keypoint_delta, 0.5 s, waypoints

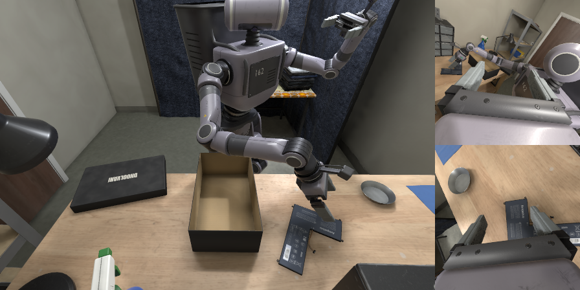R 314 499 362, 57 81 -13, -40 13 -91, 94. L 445 125 862, -82 7 -56, -56 -26 79, 94. Camera 599, -2 61 79, 100 3 0

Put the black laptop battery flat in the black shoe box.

R524548501487523466473491471 L500500500
